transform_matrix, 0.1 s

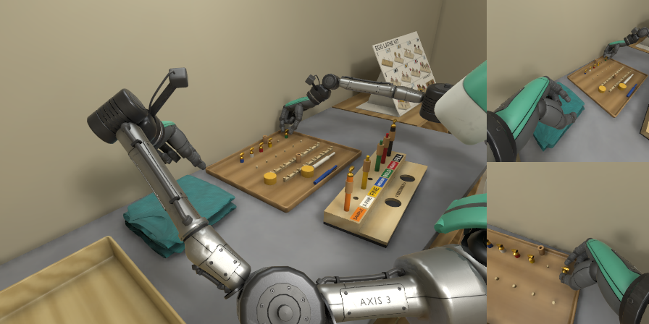R 801 -173 37, -3 50 -87, 100 5 0, 9, tips 15 29 125, 15 63 125, 6 44 74, -10 40 66, -22 39 60. L 610 337 194, -20 -53 -82, -94 35 0, 14, tips 15 -27 124, 15 -67 126, 6 -44 74, -10 -40 66, -21 -40 59. Base. Camera 121 638 489, 66 -58 -48, -68 -73 -7
right matrix: -0.038 0.999 -0.025 0.801 0.864 0.046 0.501 -0.173 0.501 -0.002 -0.865 0.037; gripper: 0.009; thumb: 0.015 0.029 0.125; index: 0.015 0.063 0.125; middle: 0.006 0.044 0.074; ring: -0.010 0.040 0.066; little: -0.022 0.039 0.060
left matrix: -0.287 -0.937 -0.197 0.610 -0.771 0.348 -0.533 0.337 0.568 -0.002 -0.823 0.194; gripper: 0.014; thumb: 0.015 -0.027 0.124; index: 0.015 -0.067 0.126; middle: 0.006 -0.044 0.074; ring: -0.010 -0.040 0.066; little: -0.021 -0.040 0.059
base: 0.000 0.000 0.000

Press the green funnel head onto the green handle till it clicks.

right matrix: -0.038 0.999 -0.024 0.801 0.864 0.045 0.501 -0.173 0.501 -0.002 -0.865 0.032; index: 0.015 0.064 0.125; ring: -0.010 0.040 0.067; little: -0.021 0.039 0.059
left gripper: 0.013; thumb: 0.014 -0.026 0.124; middle: 0.006 -0.044 0.075
